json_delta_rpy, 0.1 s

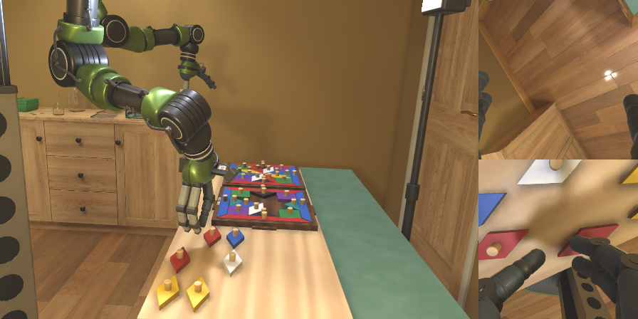R 158 -447 83, -8 -4 -100, -93 -36 9, 24, tips 0 -21 146, 12 20 147, -12 20 147. L 728 221 255, 48 0 -88, -88 0 -48, 126, tips 0 75 145, 12 -74 147, -12 -74 147. Base. Camera -351 -1049 427, 70 67 -25, 70 -71 4

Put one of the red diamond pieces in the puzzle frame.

{"right": {"position": {"x": -8.3, "y": -1.5, "z": -3.9}, "rotation": {"roll": 0.0, "pitch": -0.1, "yaw": 0.5}}}
